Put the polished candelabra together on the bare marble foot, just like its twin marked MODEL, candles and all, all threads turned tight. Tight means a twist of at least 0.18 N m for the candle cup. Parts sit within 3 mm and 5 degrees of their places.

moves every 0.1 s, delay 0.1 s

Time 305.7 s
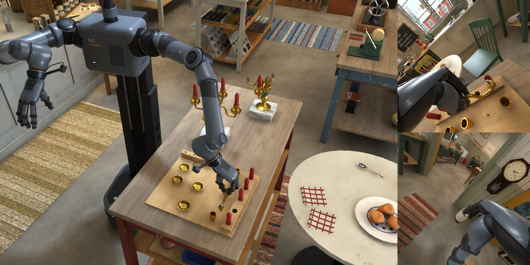C540 R355697516499600501471500404096t517487622i529606623m506607625r482607621e299674598 L528766488500600501406500534004t517463623i524443625m506444624r487459558e501668570

L477447506502485500500m500508496r500499499
L478451506502486500500
L481457505502488500500
L484464505502491500500
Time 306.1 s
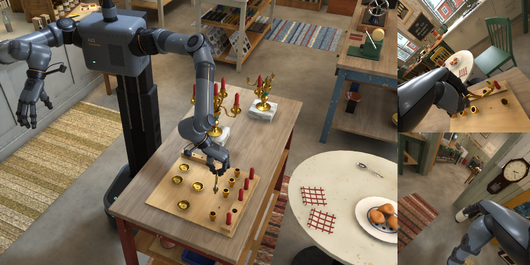C540 R355697516499600501471501404096t517487622i529606623m506607625r482607621e299674598 L518743491499600502401499513004t517463623i524443625m506444624r487458557e502657573

L486471504501494500500
L489477503501496500500
L493484502
hold
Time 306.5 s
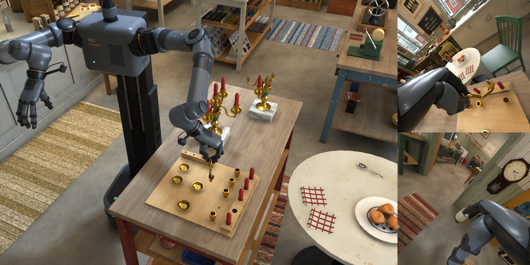C540 R355697516499600501471500404096t517487622i529606623m506607625r482607621e299674598 L512730493499600504400499502004t517463623i524443625m506444624r487458557e502653575

L499498500
hold
hold
B499500503
